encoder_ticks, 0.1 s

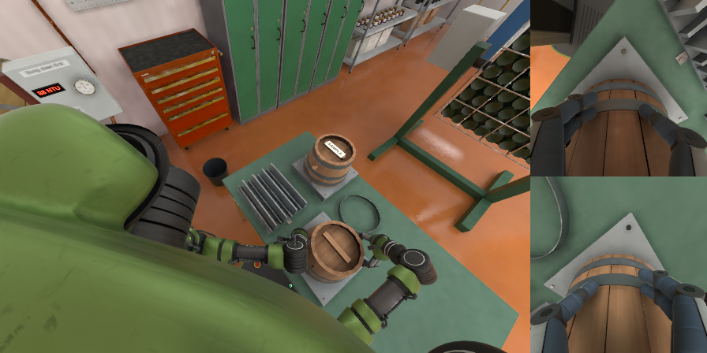R joints 24 -13 115 40 -87 129, 382 -262 112, -11 18 -98, -83 -56 -1, 55, tips 0 -37 145, 12 35 146, -12 37 146. L joints -65 -19 119 -39 -84 -95, 276 -36 111, 7 -19 -98, 96 30 2, 57, tips 0 37 145, 12 -36 146, -12 -38 146. Torso joints 699. Base. Camera 90 33 918, 44 25 -86, 50 -87 0
2325,1896,3358,2500,1057,3517,55,0,-37,145,12,35,146,-12,37,146,1311,1837,3403,1604,1095,963,57,0,37,145,12,-36,146,-12,-38,146,699,0,0,2048

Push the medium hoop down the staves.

2331,1900,3359,2503,1051,3513,54,0,-39,145,12,38,146,-12,38,146,1310,1831,3413,1602,1089,958,55,0,40,145,12,-39,146,-12,-39,146,699,0,0,2048
